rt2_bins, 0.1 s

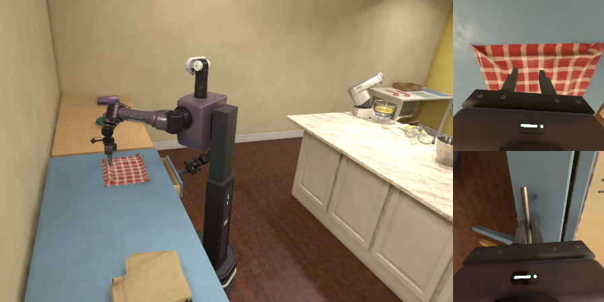R 305 -179 710, 56 66 -50, 33 38 87, 12. L 579 190 892, 0 0 -100, 68 -74 0, 44. Base. Camera -808 1471 1846, 38 -82 -42, -89 -45 8

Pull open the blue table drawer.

0 123 122 128 128 128 128 255 128 128 128 128 128 128 154 128 128 128
